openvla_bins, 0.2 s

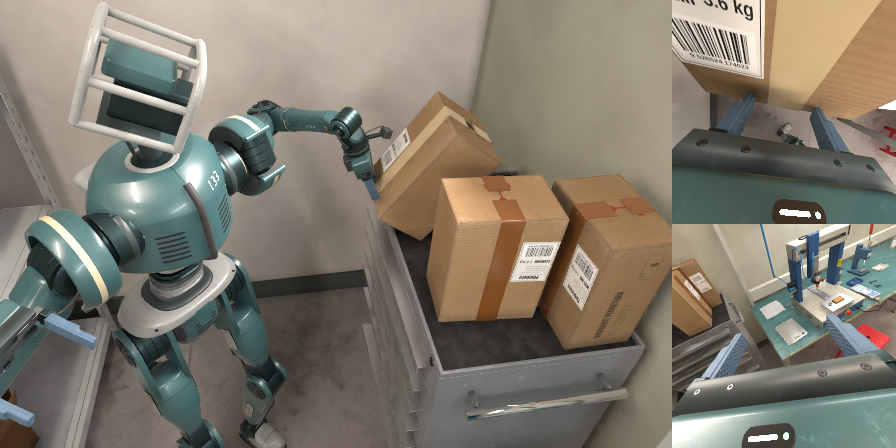R -364 199 669, 90 43 0, -28 60 -75, 110. L 101 -105 1386, 36 69 63, 4 66 -75, 77. Camera 938, -1 -76 -65

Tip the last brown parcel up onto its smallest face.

128 128 128 128 128 128 255 132 133 132 128 127 129 178
